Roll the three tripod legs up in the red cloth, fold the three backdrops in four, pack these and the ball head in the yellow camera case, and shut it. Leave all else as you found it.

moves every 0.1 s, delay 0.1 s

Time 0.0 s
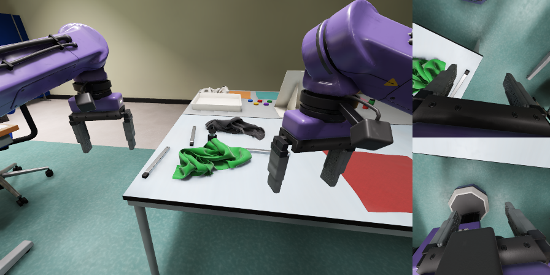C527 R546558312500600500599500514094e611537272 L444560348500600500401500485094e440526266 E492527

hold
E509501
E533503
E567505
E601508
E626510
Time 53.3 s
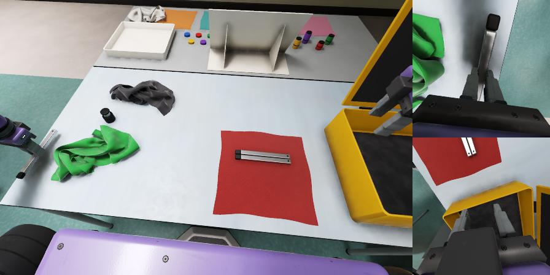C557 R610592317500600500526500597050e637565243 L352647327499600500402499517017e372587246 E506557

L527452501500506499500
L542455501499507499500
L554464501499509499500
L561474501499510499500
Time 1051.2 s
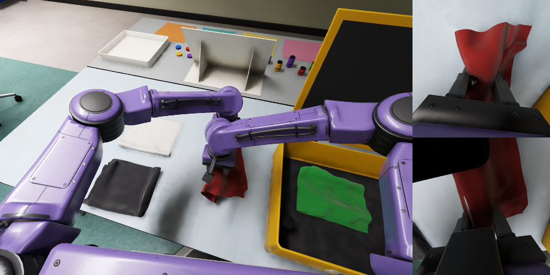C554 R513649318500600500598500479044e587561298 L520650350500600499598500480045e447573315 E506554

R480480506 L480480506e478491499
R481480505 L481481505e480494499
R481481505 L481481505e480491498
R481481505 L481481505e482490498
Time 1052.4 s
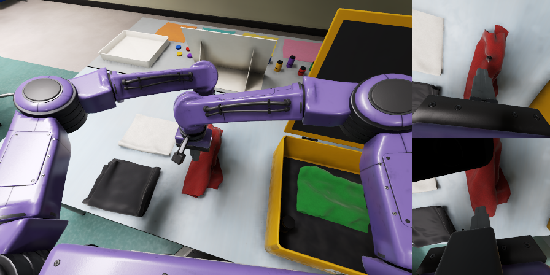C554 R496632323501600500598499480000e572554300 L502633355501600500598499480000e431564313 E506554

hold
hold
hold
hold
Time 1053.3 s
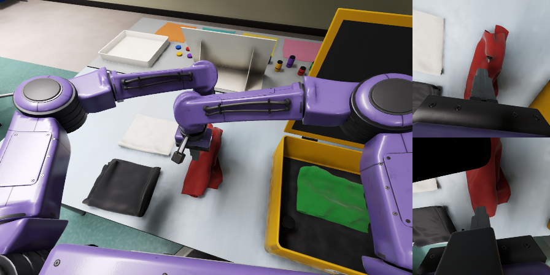C554 R496632323500600500598500480000e572554299 L502633355500600500598499480000e430564313 E506554

hold
R501500499500498500500 L501500501
R502501499500496500510 L501500502500500500510
R503502498500492500507 L503500503501499500507
R505503497500488500503 L505501504501498499506
R506504496500484500500 L507501506502498499500
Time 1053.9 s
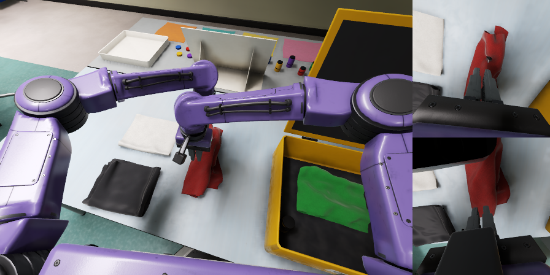C554 R496632323500600501599500484004e573554300 L503633356501600500598499480004e431564313 E506554

R508504496500482500503e510509501 L508502507502497499503
R508505496500480500500e511510501 L508502508
R509505496500480500504e511511501 L508502508502497500504
R509505496500479500500e510511501 L508501509502497499500
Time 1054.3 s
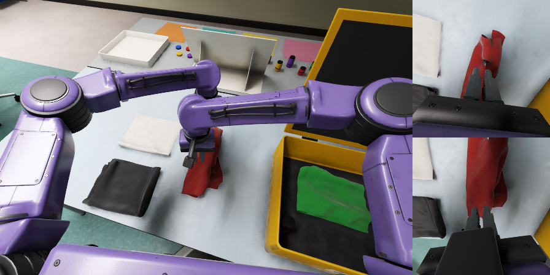C554 R498634322500600501600500503011e576556300 L505633358501600502599499483011e433565314 E506554

R508505496500480500504 L509501509503497499504
R508505495499479500500 L509501508502497499500
R508505496500480500504 L509502508502497499503
R509505495500479500500 L508502508502498500500
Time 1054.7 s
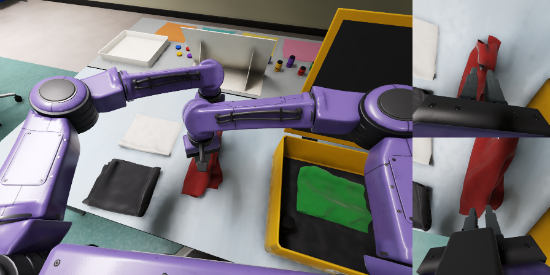C554 R501635321500600501597500526019e580559300 L508634360502600504599498486019e436565314 E506554

R509505495500480500503e511509499 L508502509502498500504
R509505496500479500500e511510499 L508502508502498499500
R508505496500479500504e511511499 L509502508502497499504
R508505496500479500500e510511499 L509502508503497499500
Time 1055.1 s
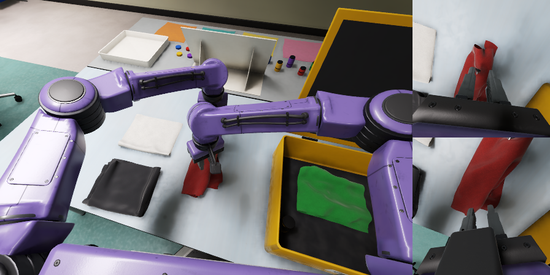C554 R504637319500600501588500548026e583562300 L510634363502600506599499489026e440566315 E506554

R508505495500480499504e509510499 L509502509503497499503
R508505495500480499500 L508502508502497499500
R508505495500480500504 L508501508502497499504
R508505496499479500500 L508501508502497499500
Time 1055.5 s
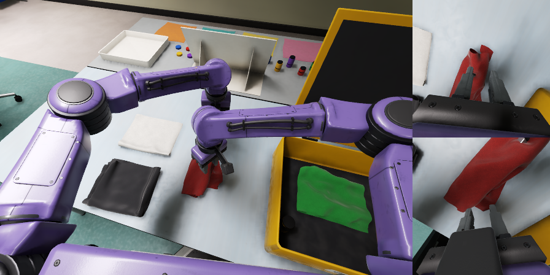C554 R506639318500600501575500567034e586565299 L513635366503600509600498492033e443567315 E506554

R508505495499479500504 L509501509502497500504
R509505496500479500500e511510497 L509502508502497500500
R508505495500480500500e511510497 L509502508502497500500
R508504496500482500500e511512497 L508502508502498499500
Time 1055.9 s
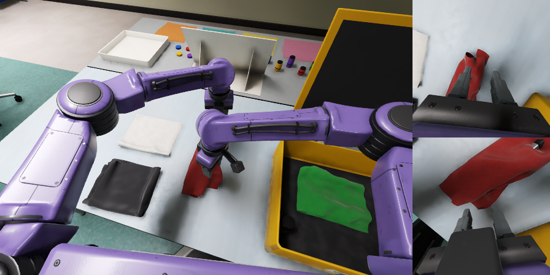C554 R509640316500600500559500581042e589568298 L516635368503599510600497495041e447568315 E506554

R507504496500484500504e506507498 L507501507502498499503
R505503497500487500500e506505498 L505501506
R504502498500491500500e503505499
R502501499500495500500e502503500 L502500502501499500500e501502499
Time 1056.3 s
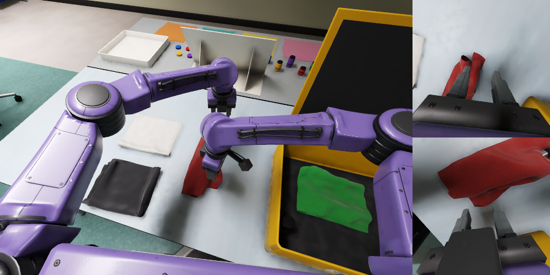C554 R511641315499600500540500592046e592570298 L518636371504599512600497498044e450568314 E506554

hold
hold
hold
hold
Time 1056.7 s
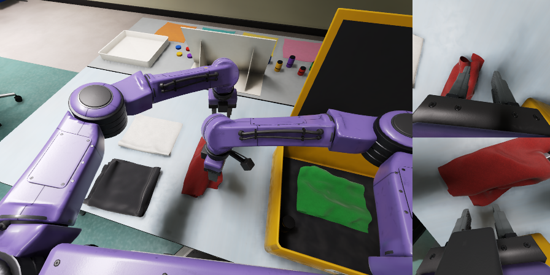C554 R512642315499600500536500593046e593571297 L519636371504599513600497499044e450569314 E506554

hold
R503498499500501500500 L498500498500501500503
R508496498500503500500 L496500495499502500509
R516491496500506500500 L493500489499503501500
R524487494500508500500 L491500483498504501508
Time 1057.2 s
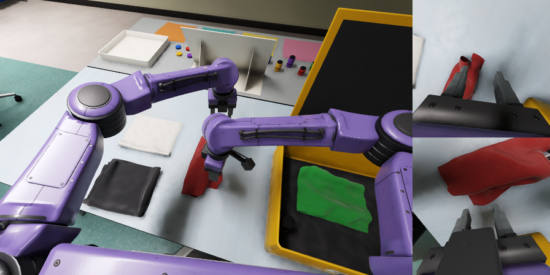C554 R513641314499600500537500593046e594571297 L518636371504599513600497498053e450569314 E506554

R531483493500511499500e528487485 L488500477497505501500
R535481492500513499500e530487482 L487500474496506501508
R535481493499514499500e531487480 L486500473496507502500
R533482495499515500500e529487479 L486500474496507502505
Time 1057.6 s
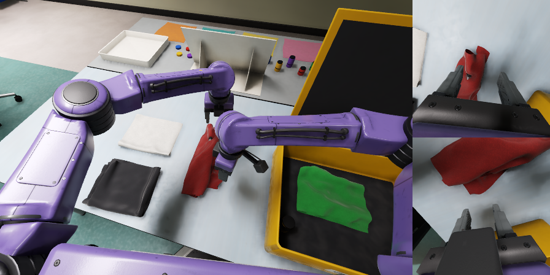C554 R522637313500600501547500588046e602567293 L515636365503599511600497493069e443567315 E506554

R530484497499516500500e525488480 L485501474497506502500
R528485499500517500500e521488481 L485502474497506501504
R526486501500519499500e520490482 L486504473497505501500
R525487502500519499500 L486505473497505501505
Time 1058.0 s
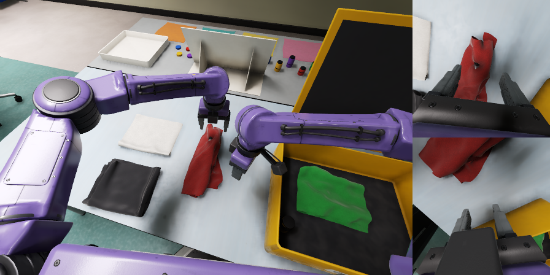C554 R532631311499600500561500579046e611563286 L510637356502600507599499485078e436565314 E506554

R524488505500520499500 L486507473497504501500
R523489507500519500500 L486509473497504501504
R522490508500520500500 L487511474497504501500e483504497
R521490509500519500500 L488513476498505501504
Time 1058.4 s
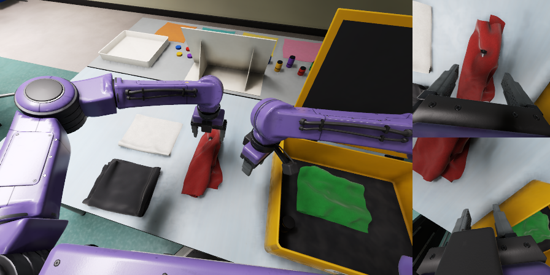C554 R539628312500600500575500566046e616560280 L506638349502600505598499481087e430565313 E506554

R519491509499519500500 L490514479498505501500
R517492510500519500500 L492514483498505501503
R516494510500520499500e505497493 L494514487497504501500
R514494510500520499500 L496514491498503501500
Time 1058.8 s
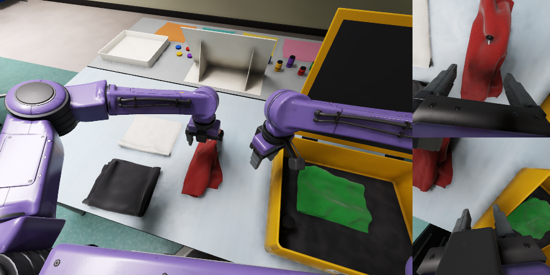C554 R546624316500600500589500545046e620558276 L502643340501600502597500475094e425566312 E506554

R513495510500520500500 L498515495
R511495511500519500500 L499517497
R510497510500518500500 L499517498
R508498509500516500500 L500516499
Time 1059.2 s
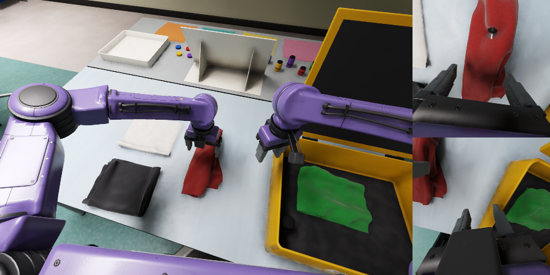C554 R551622319500600500597500524046e621557274 L501648338500600500596500473094e425568313 E506554

R506499507500512500500 L499512500
R503498505500508500500 L500509500
hold
hold
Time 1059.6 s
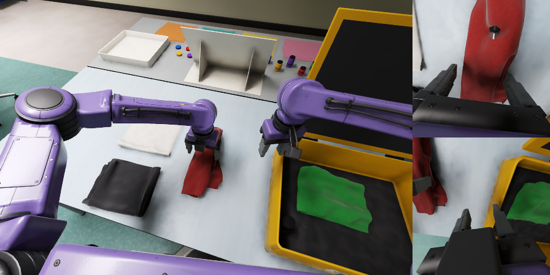C554 R553622321500600500599500510046e621555274 L501652338500600500596500473094e426570313 E506554

hold
hold
L500501500
L500502500
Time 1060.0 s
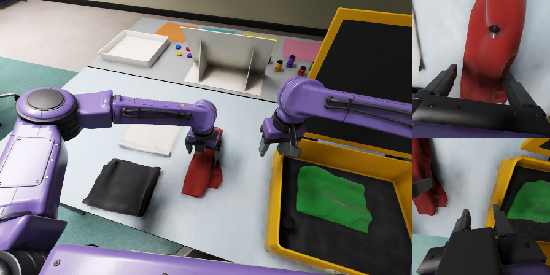C554 R553621322500600500600500508046e621555274 L501653338500600500596500473094e426571313 E506554

L500504500e499506500
L500505499
L500506499
L500507499
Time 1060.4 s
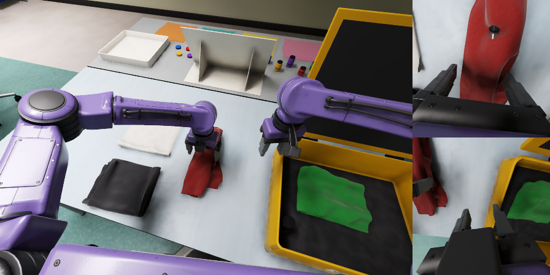C554 R553621322500600500600500508046e621555274 L501654338500600500596500473094e426572313 E506554

L501508500
L501508500
L501508500
L500507500
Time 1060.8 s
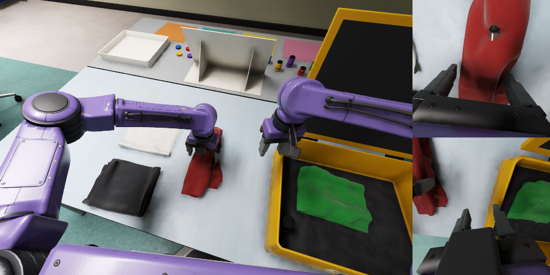C554 R553622322500600500600500508046e621555274 L502656338500600500596500473094e426573313 E506554

R500500500 L500507499
L500507499
L501508499
L501507500
